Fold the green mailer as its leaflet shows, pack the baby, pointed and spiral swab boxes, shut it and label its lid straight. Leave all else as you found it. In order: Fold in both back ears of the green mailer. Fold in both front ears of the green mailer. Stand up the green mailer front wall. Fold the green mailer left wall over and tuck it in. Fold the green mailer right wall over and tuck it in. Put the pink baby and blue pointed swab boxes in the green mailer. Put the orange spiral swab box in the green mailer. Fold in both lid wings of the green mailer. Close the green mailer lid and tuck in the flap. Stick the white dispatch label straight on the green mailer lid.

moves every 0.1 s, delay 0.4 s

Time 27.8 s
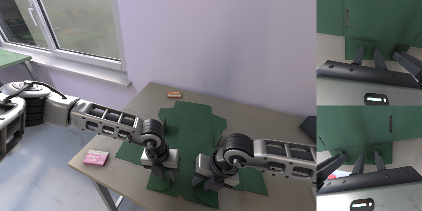C538 R531624308475597506594525476030e605550270 L507624314524597494594475476030e426546317

R515468496499500495500e510476498 L485469503501500505500
R527459494498500492500e515470493 L474459507502500508500
R533462492497501490504 L468462507502499510503
R528472500497507490500 L475472504502494510500
R518481509497513492508 L487481499501487508500
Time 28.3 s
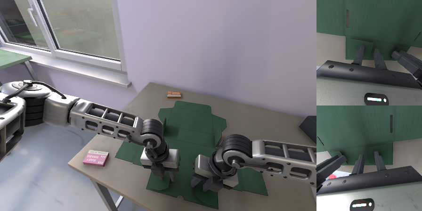C538 R532622307477597506594524476030e605548270 L506622314522597494594477476030e425545317

R507489521497521495500 L502490491500479506500
R499494530498527497508 L513496485499472504505
R495497534498531498500 L518499482499469503500
R494498535498532498508 L519500481500468503503
R493500534499532498500 L519501480500468503500e528501506
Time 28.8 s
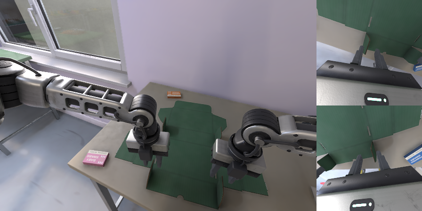C538 R545605307493600502594508465042e609536268 L494605316507600499599492485033e420533317

R493502533499532498505 L520503479499467502505
R491505531499532499500 L520507478499467502500
R489508528500532500503 L521510476499467501505
R487512526500532500500 L521512475499467501500
R486515525500532500504 L521512474499467500504
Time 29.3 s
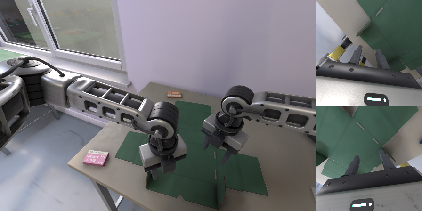C538 R543603324498600501560502420058e598536278 L503604307501600500592499540041e433534321

R485516524500532499500 L522513474499467500500
R486515522501530499500 L520512476499470500500
R491509513501519500500 L512507485500481500500
R498503505 L504502495
L500500499500499500500
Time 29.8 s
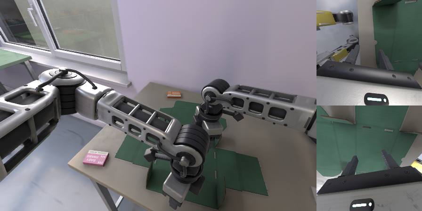C538 R537609340499600499504499400070e584540286 L514609293499600498552502586055e449541321

L500500500
R500503500 L500503500
R500516500 L500519501
R500530501 L500535502
R500532501 L500536502500501500500
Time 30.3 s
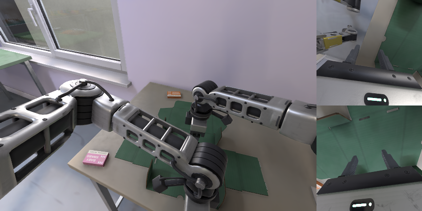C538 R533613346500600500475500403070e576543289 L519613287499600497525503597055e456546319

R500525501 L500527501
R500519500 L500514500
R500516500 L500504500
R501510500 L500501503
L501501506
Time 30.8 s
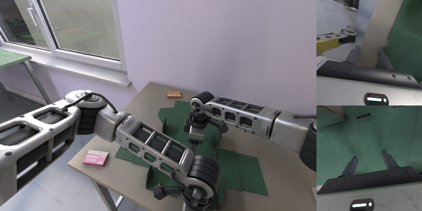C538 R533624346500600500475500403070e573548289 L520626287499600497526503597055e456552317

L502501508
L502501509
L501499507502500499500
L501497506505499499500
L501494505507499498500
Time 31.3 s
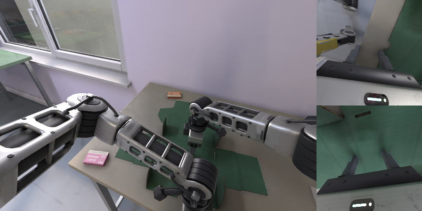C538 R533627347500600500475500403070e571551289 L520628288499600497526503597054e456554317

L501492505508500498500
L502488508510500498500
L503483511511500497500
L504481514509500497500
L504481516
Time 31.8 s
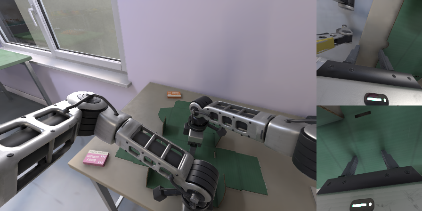C538 R533627347500600500475500403070e571551289 L520626289501600504525496597054e457553317

R500509497 L505483518
L505485519
L503485515
L502487509
L503501511500500500500
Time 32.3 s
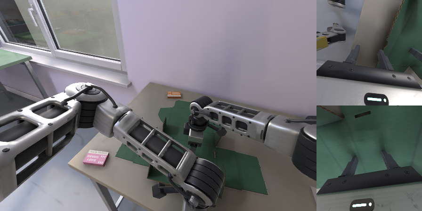C538 R534627347500600500475500403070e571551289 L521618293504599515526484595054e458548319

L504518516498500501500
L504528516496500501500
L503527512496500501500
L503513511501500500500
L504497513505500498500
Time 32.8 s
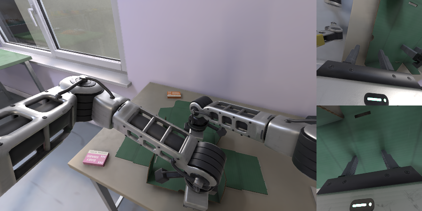C538 R533627347500600500475500403069e571551289 L523615300504599516525484595055e456544320

L504485514505500495500
L504481514503500493489
L505483517500499490500
L506488520496499488476
L508497519491501487500
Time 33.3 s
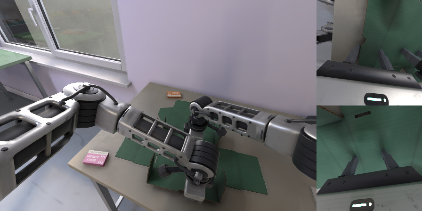C538 R533627347500600500475500403069e571551289 L525621306505599516525483595055e456548319

L508506516487502489495
L508516513487502491500
L505524510489502493500
L498528507491501494500
L492527505494501495500
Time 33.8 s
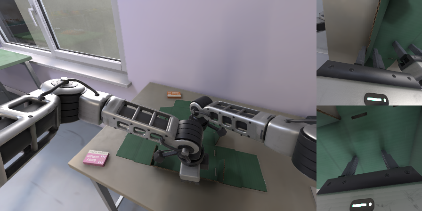C538 R534627347500600500475500403069e571551289 L528615313524597506524488596017e446546320

L493518504497501497500e491507497
L496509501
L497506500499500501491
L497506500498500500483
hold
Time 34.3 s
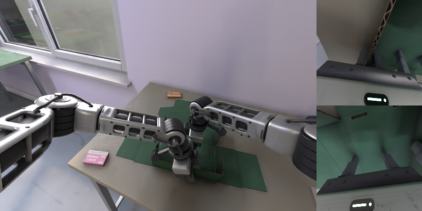C538 R534627347500600500475500403069e571551289 L528625316536593490526501597017e440554318

L498507495497500500500
hold
hold
R504489505500500500505 L499507498
R507469511500500500518 L499507500
R512454516 L499507501498500500500
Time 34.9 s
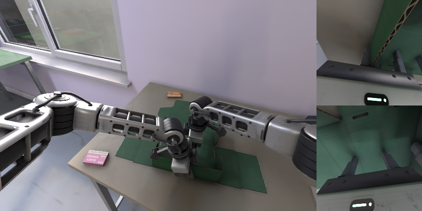C538 R533627347500600500475500403070e571551289 L528625317536593491526500597002e439553318

R517455515500500500507
R528464514
R538476512
R546490510
R546503507
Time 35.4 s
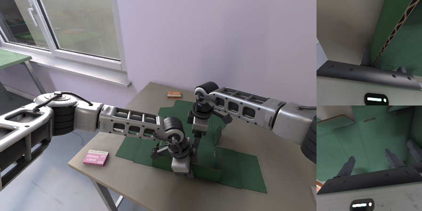C538 R537613351500600500475500403095e573545290 L528625317535593489526501597003e440553318

R533517505
R517528503
R505534501
R501533500
R499518494
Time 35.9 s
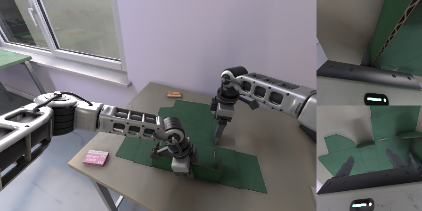C538 R558606356499600500475500403095e580539289 L528625317535593489525502597002e439553318

R497500488
R496487485
R495482483
R494483478
R493487475
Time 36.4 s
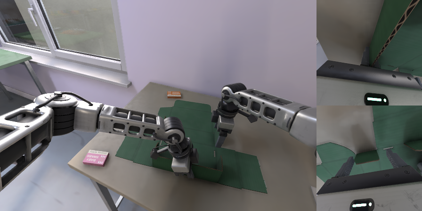C538 R560619355500600500475500403095e578546288 L528625317535593489525502597002e439553318

R492493471
R491501468e516495491
R492507466
R492513467
R493519472 L500507502
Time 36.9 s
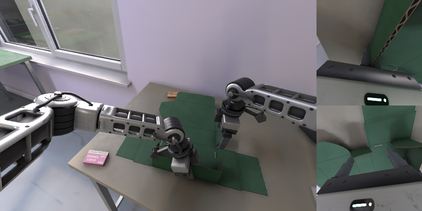C538 R558609346500600504475504403096e591541283 L527625317535593488527502596003e440554318

R494524480493500501492
R496524487
hold
hold
R501521497493499502493
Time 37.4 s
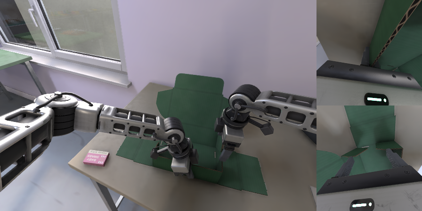C538 R554607334501600507475507403095e600538278 L528625317535593489527501596003e440554318

R500521497
L500507502499499500517
hold
hold
hold
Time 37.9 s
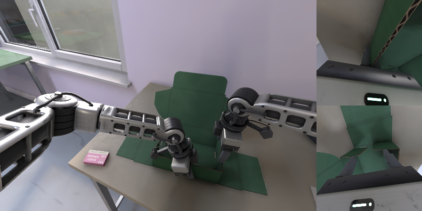C538 R554608332502600506474507404079e601538278 L528625318535593489527501596003e440554319

L500502502
L495486503499500501500
L490467505501500504500
L487455506502500506500
L485456506502502506500
L482468510503509505500
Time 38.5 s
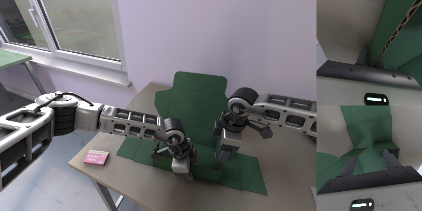C538 R553608332502600506474506404079e601538278 L528626318534593490526501597020e440554319

R501520497494499502500 L476483514504516504495
L470494519504524503500
L465499523505530502497
L463501524505533502500
L463501524506533502500
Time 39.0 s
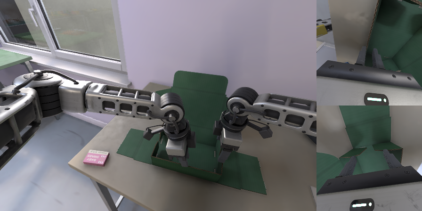C538 R553608332502600505474505403079e600538278 L520605320525596493531499595020e435541321

L463501524506533502500
L463501525506533502496
L463501525506533502500
L463501525506533502495e482491493
L462502525506533502500e484493493
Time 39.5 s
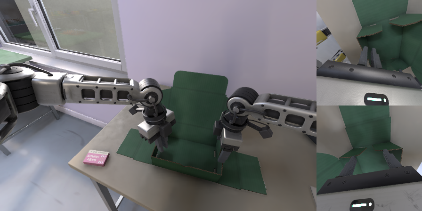C538 R553608332501600505474505403079e600538278 L501603331518598492575492565011e423537319

L461504525505533503500
L457511524505528502500
L455520522504522501500
L457529518502513501500
L463531514
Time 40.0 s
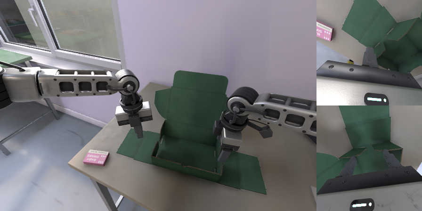C538 R553608332501600505475505403079e600538278 L480603343510599495599490509000e412534314

L478521508
L493508504
hold
hold
hold
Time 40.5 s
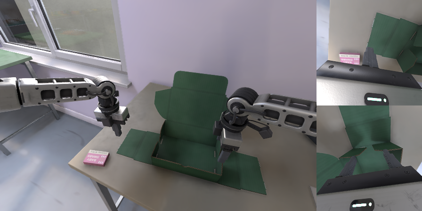C538 R553608332501600505475505403079e600538278 L457614353507600498597493475000e402538308

L501502502
L502503503
hold
L502502503
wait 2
R501519497494499502491
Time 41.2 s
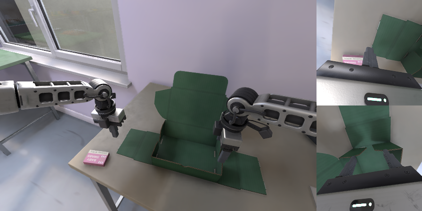C538 R553608332501600505475505403079e600538278 L455615354507600498597493475000e402538308

R500520497493500502500
R500518497493501502492
R500518497493501502500
R501517497493501502491
R501517497493501502500
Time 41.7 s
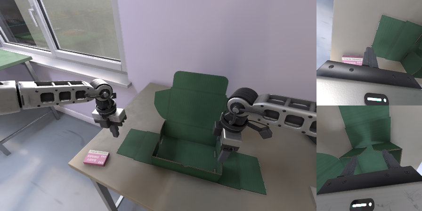C538 R553609331501600504475504403069e600539277 L455616354507600498597493475000e402538308

R501515497494501502491
R501515497494501502500
R500512497495502502500
hold
hold
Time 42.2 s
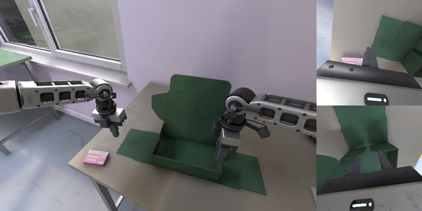C538 R552610330499600497473497404050e598539278 L455616354507600498597493475000e402538308

R501512498 L502517507500502500500
L503531512500504501500
L503533509
L503525504500501500500
L503514501
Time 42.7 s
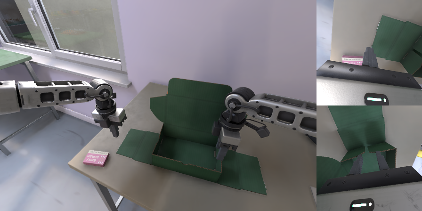C538 R552610329497600492472491404040e597540279 L455616354507600498597493475000e402538308

L505505500
L508504499
L510503498
L509501498
L507498498
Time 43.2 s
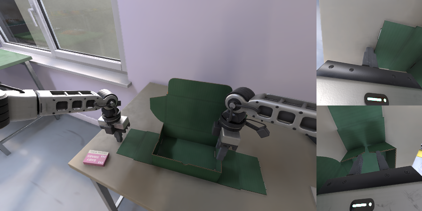C538 R552610330497600492472491404040e597540279 L456628357506600498596494472000e408544311

L505495499
L505491499
L508485499
L510480498
L514479497e501488503
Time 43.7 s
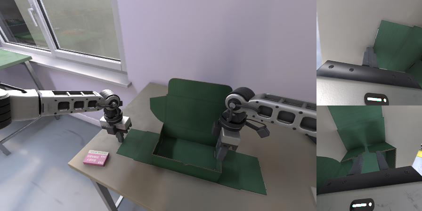C538 R552610329497600492472491404040e598540279 L458628357505600498596494472000e409544311

L518481495
L522484494
L525488493
L529493492
L531500491499501498500
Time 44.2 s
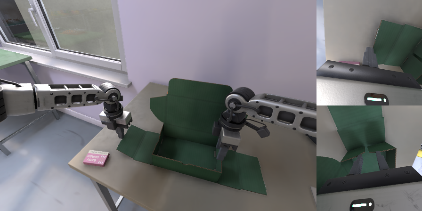C538 R552610329497600492472491404040e598540279 L460620356505600498596495472000e408540311

L525512492498501496500
L518518494498501493500
L518507493496500489500
L518484495496500487534
L517478494496500485500
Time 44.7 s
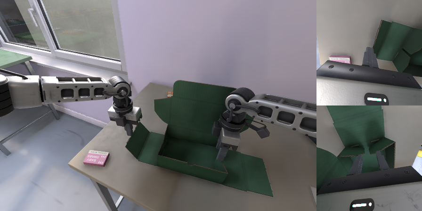C538 R552611329497600492472491405041e598541279 L471613353506600498596494472000e412538314

L516483495496500485540
L516492495497500489540
L519499495498500494515
L523501493
L525501493500500501483
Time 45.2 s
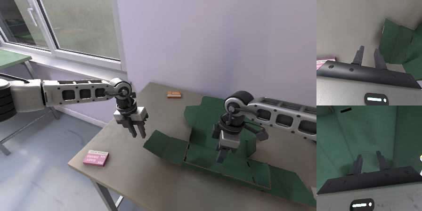C538 R552613329497600491472491405041e597542278 L481612350525596492592474472034e411541312

L525500492501500502500
L523499493502499504496
L521502494506499507500
L519505494509498508500e520491509
L512504497507498505500
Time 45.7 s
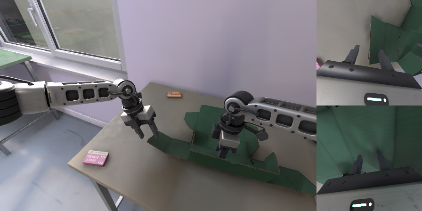C538 R552613329497600491472490405041e597542278 L492610346535593489589464473054e414543314

hold
L499501500
hold
R501502500500500500497 L499499500
R502511498502500499500 L497488499500499501500
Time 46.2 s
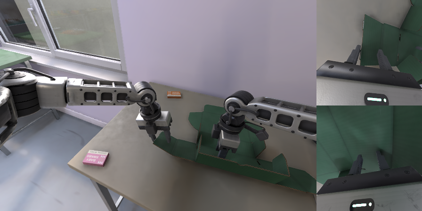C538 R552613329497600491472490405041e597541278 L502611343525597499593476473050e423540318

R504520497505501498497 L495478495499496502500
R507524498506502498500 L502479482498488504500
R510522502506502499500 L510486468498481506503
R515515509 L515489459497477508500
R520507515501500499495 L517490456497474508500
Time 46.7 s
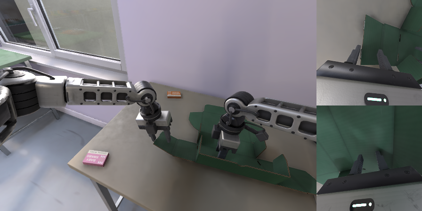C538 R553615328497600492472492404038e598542278 L501609343525597500593476473050e423538318

R521504518 L518490456497473508500
R519505517 L518491457496473508500
R512510511 L524494460497473506500
R505513504 L531499464498472503503
R501510501 L538504472500473499500
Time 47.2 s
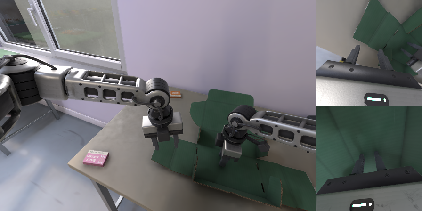C538 R559624331500600500470500405030e599546276 L506600326513599503599487508053e428533320

L544509481501474496500
L547512487502475495500
L548513489502475494500
L548513490503476493500
L547513491503476493500
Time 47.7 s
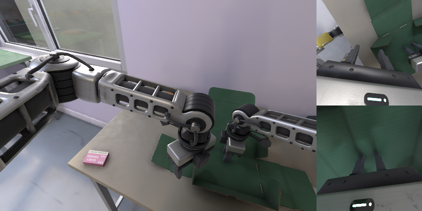C538 R565627337500600500470500405029e597548277 L521598306504600503583495555056e450533322

L547513491503476493500
L544513491503478494500
L527508495502486496500
L510503500
hold
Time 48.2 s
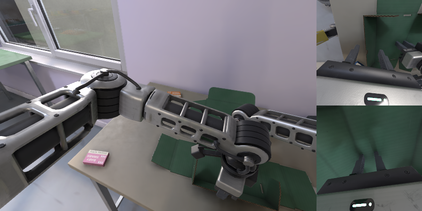C538 R565627337500600500470500405029e597548277 L547605299511599511549485586056e473540316

hold
hold
hold
L499500501
L498500501
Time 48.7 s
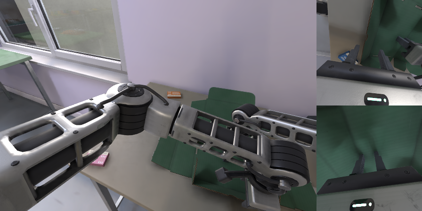C538 R565627337500600500470500405029e597548277 L559608297514598517528480594056e484543310

L499500501
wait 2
L503510504500500499500
L505519508500500498492
L506518512498500497500
L506511514496500496471
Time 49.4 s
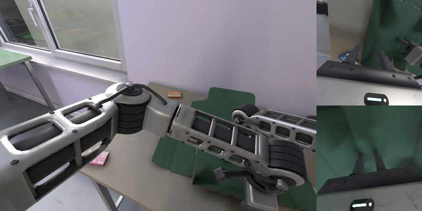C538 R565627337500600500470500405029e597548277 L558608297514598517528480594056e483543310

L507507514492501494500
L508507511487502492491
L509513510486502492500
L508519509487502492500
L500522506490502493500
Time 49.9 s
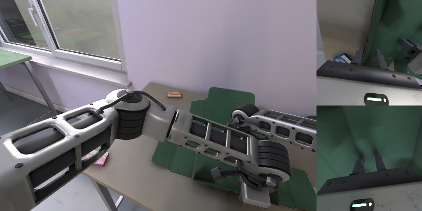C538 R565627337500600500470500405030e597548277 L561614301518597514528481594025e482547310

L492522504492502494500
L493514503495501496500
L497506502
hold
L499501501500500501484
